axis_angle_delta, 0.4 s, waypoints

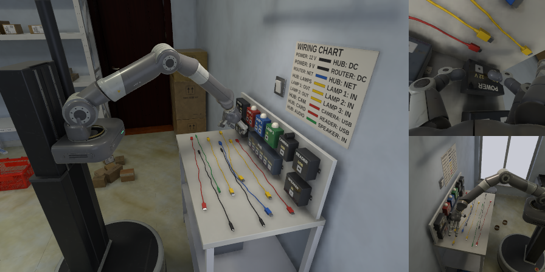R 763 388 78, 36 34 -87, -64 77 4, 45, tips 0 -35 158, 30 124 157, 0 33 160, -30 121 160. Camera 507 -860 671, 4 89 -45, 100 -4 -1

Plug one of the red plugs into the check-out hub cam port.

position: 0.2 0.0 -1.2; rotation: 0.92 -0.18 0.34 0.4; gripper: 4.4; thumb: 0.0 0.0 0.0; index: 0.0 0.0 0.0; middle: 0.0 0.0 0.0; ring: 0.0 0.4 -0.4
